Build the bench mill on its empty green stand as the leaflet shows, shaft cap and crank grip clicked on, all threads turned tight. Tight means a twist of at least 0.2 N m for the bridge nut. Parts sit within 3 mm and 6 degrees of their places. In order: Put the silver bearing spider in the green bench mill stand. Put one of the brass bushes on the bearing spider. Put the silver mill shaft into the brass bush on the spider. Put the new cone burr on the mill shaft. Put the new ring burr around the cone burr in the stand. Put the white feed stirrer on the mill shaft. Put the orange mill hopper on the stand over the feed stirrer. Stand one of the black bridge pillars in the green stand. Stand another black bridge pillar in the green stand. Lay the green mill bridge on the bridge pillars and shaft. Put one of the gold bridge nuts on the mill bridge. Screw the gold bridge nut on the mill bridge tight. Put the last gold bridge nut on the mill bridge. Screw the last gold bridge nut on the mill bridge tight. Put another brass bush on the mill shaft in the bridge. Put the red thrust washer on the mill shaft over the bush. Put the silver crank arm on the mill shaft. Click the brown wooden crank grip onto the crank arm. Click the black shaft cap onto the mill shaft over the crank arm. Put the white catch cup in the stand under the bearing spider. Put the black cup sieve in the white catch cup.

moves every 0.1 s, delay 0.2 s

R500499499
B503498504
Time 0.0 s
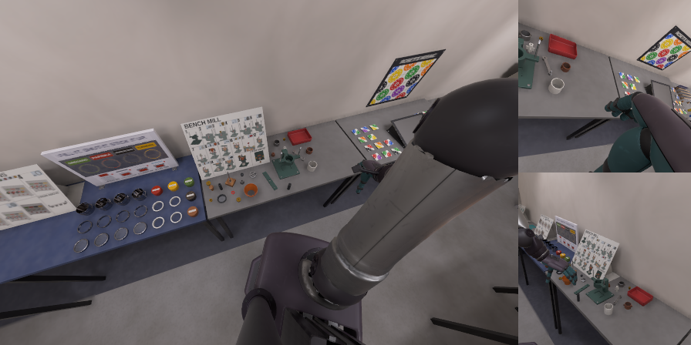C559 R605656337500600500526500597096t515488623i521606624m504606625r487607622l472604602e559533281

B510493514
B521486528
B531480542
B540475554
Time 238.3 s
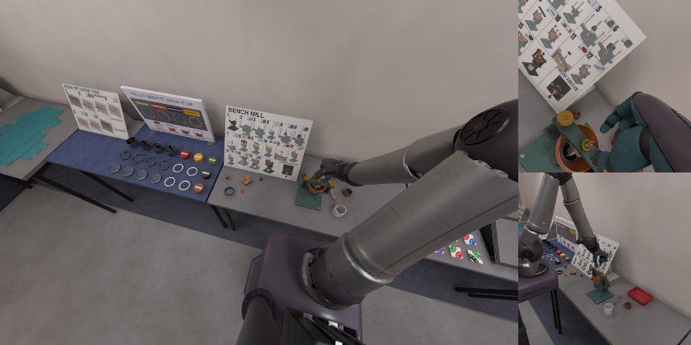C559 R572666345501600500496500600013t515527625i515567626m507544574r490540566l479539559e572535279

Rt499476502i499526501
Rt500469499i500532498
Rt501472496i501525496
hold
hold
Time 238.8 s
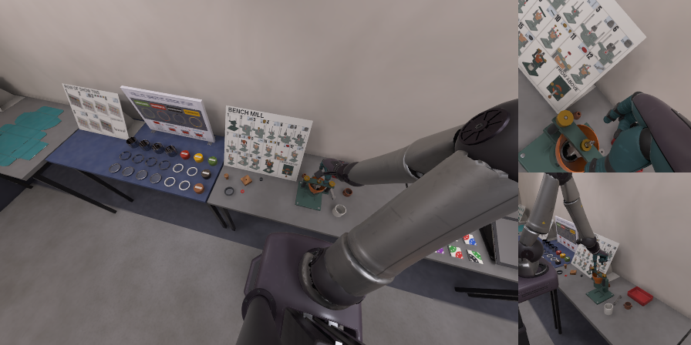C559 R572666345501600500496500600048t514505627i514592627m506544574r490540566l479539559e573535279

hold
hold
Rt500502501i500499501
R496499500500503500500t500516501i500488501
R490498501500507500500i500488501
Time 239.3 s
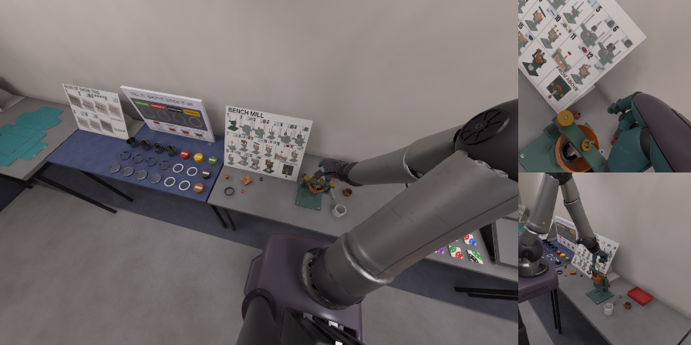C559 R572666345501600500496500600072t515488623i515605624m506544574r490540566l479539559e573535279

R479501504500511500500i500486495
R470505506500513500500i500487487e456499522
R463510507500515500500t500500498i501487483e452502526
R457515508500516500500t500499497i501490488e449507529
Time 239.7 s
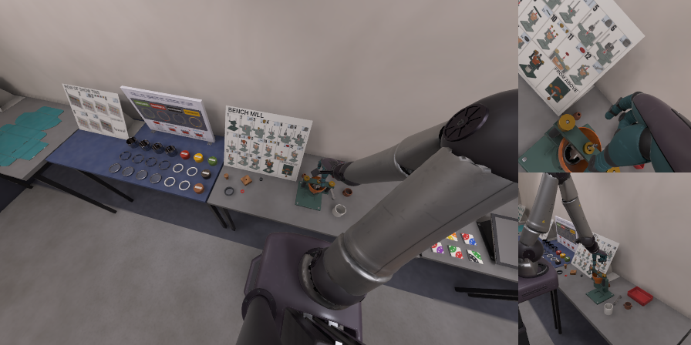C559 R569666346500600500502500600049t515503626i515590624m506544574r490540566l479539559e566534281

R452520508500517500500t500505493i501490495e443512532
R445525508500517499500t501511485i501497499e435517533
R441529508500518499500t500510484i500495500e426523531
R438531507501518499500t500509489i500497500e419528525
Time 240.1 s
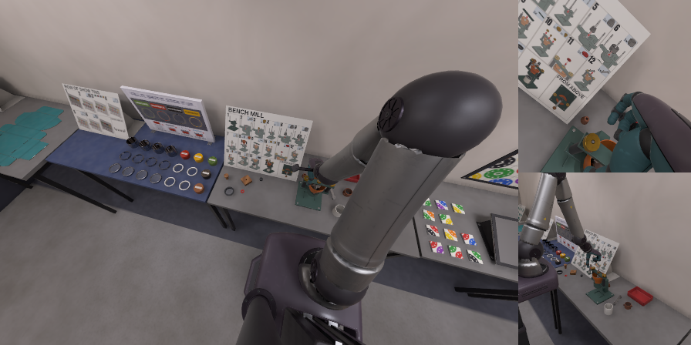C559 R556670349500600500519500598038t516506623i516574608m506544574r490540566l479539559e551536290

R438533506501518500500t500509495e415533517
R438534506501518500500t500502499i501496499e415537509
R438536506500518500500t500497500i500499500e422540504
R438537506500518500500t501502500i500501500e435541504
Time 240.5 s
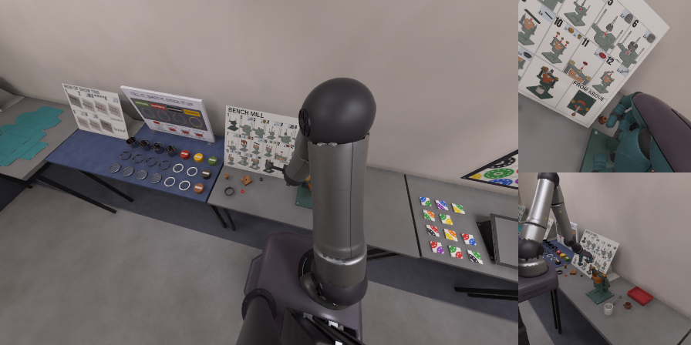C559 R537680352500600500538500593022t516520607i517570608m506544574r490540566l479539559e526544299

R438538505500519500500e452541509
R439539503500519501500
R441540502500519501500t500502499i500498499
R442541501500519501500t500506498i501493498m500500497r500500498l500500498
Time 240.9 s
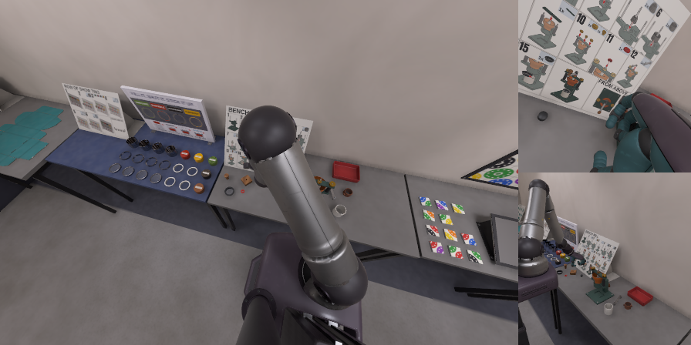C559 R517692355501600500556499583020t517522607i517569607m506544574r490540566l479539559e504557302

R442542500500520500500t500501500i500500501m499500500r499500500l500500501
R444543500500520500500m500500501l500500501
R446544499500519500500i499504501e477558513
R455540499500517501500r500500501e480554509
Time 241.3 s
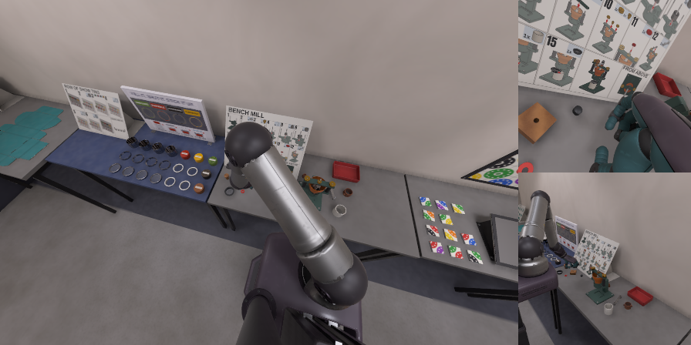C559 R497706356500600500572499569013t517526605i518566607m506544573r490540565l479539558e496572308

R466534498500514501500
R479522498500509501500
R490512499500505500500
hold
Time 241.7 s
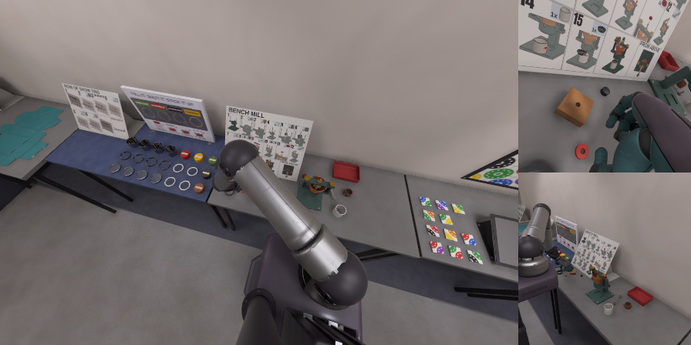C559 R481719356500600500585500553017t517524606i517569608m506544574r490540566l478539560e490590312

hold
hold
hold
hold
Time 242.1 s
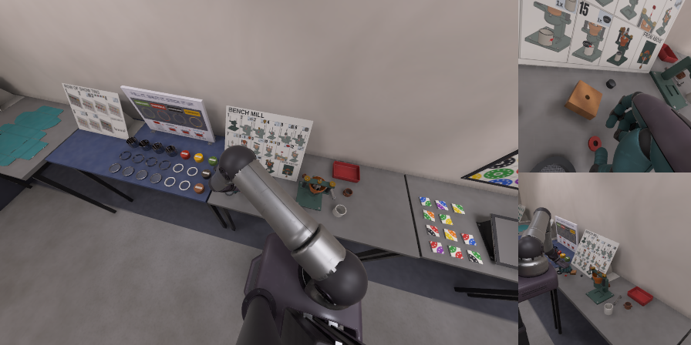C559 R479723356501600500587500549017t517524606i517570608m506544574r490540566l478539560e489594312

hold
R501498499
hold
R501498500
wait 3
R501508497500500501500
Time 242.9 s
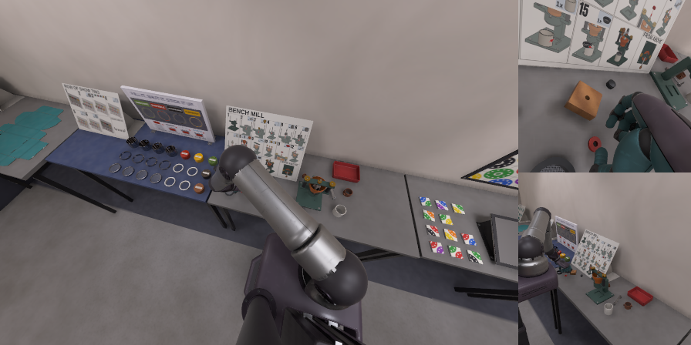C559 R479722356501600500587500549017t517524606i517570608m506544574r490540566l478539560e489594312

R502516496
R502523496
R501523497
R501516498
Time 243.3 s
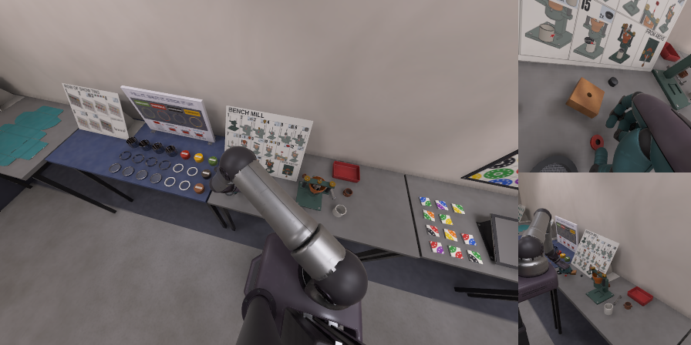C559 R479726356500600500587500549017t517524606i517570608m506544574r490540566l478539560e489596313

hold
hold
Rt501505500i501496501
Ri500496501
Ri500496501
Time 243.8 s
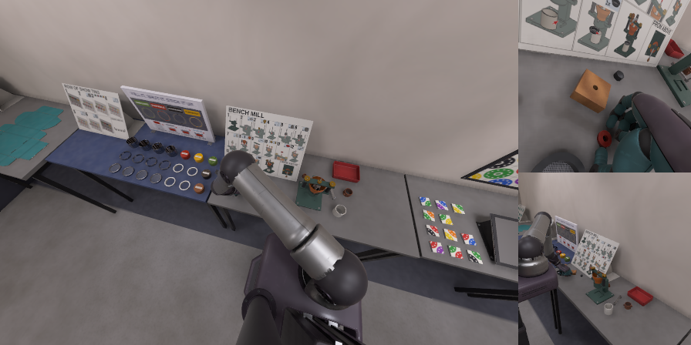C559 R479730356500600500587500549017t517524606i517569607m506544574r490540566l478539560e488601313

Ri500496501
Ri500496501
Rt500502500i501496501
R500502498t500503500i501496501
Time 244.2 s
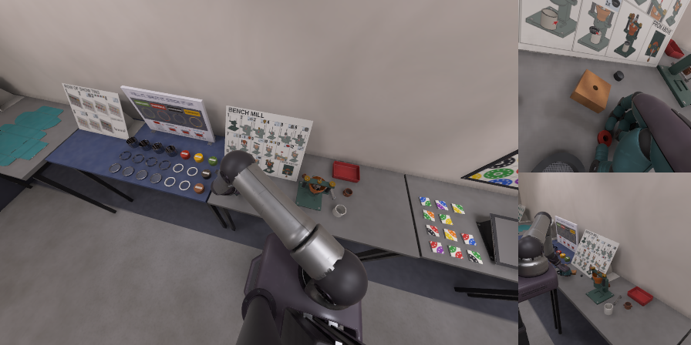C559 R479730356500600500587500549010t518529606i518564607m507544574r490540566l478539560e488601313

Rt500500499i500499500
Rt500501499m500500497r500500498l501500498
Rt500502499i500498499r500500497
Ri500498500m500500497l501500497
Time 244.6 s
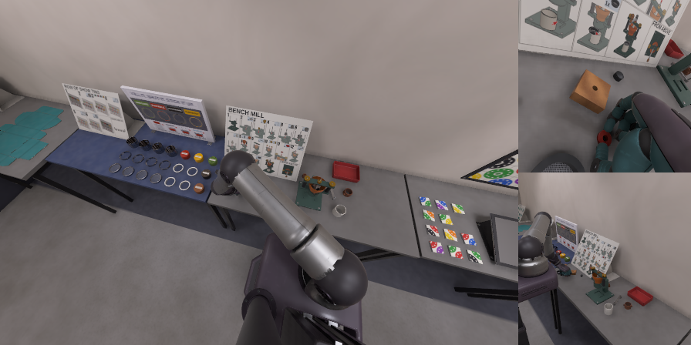C559 R479730356500600500587500549008t518530606i518562607m507544574r490540566l478539560e488601313

Rm500500497r500500497
hold
Rm500500498r500501498l500501498
hold
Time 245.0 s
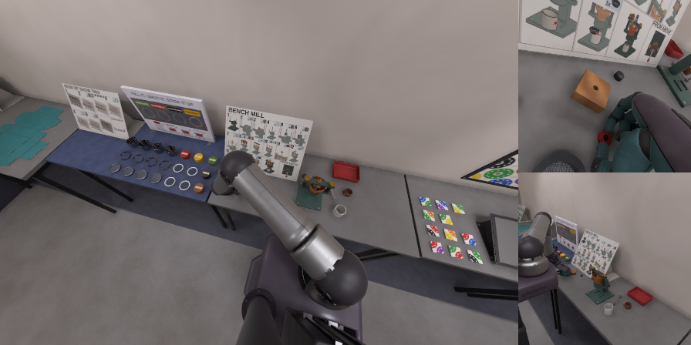C559 R479730356500600500587500549007t518531606i518562607m507544570r490540562l479539557e488601313

R500499498
R500495498
R501489498
R503483498e500485496
R510475498500499500500
